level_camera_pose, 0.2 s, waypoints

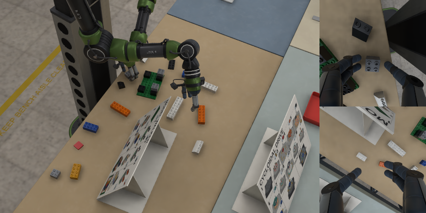R 148 1284 938, 0 100 -3, -28 3 96, 52, tips 0 -35 145, 12 34 146, -12 34 147. L -127 1515 1276, 0 100 1, -65 0 76, 52, tips 0 35 146, 12 -34 147, -12 -34 147. Base. Camera 1536, 2 82 58, 100 -2 0
R537821485500600497472503596052t500500500i500500500m500500500 L468879569500600501435500576052t500500500i500500500m500500500 B500500500

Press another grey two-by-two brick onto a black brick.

R536819482501600497482503598052 L468879569500600501435500576035t500489500i500510500m500510500
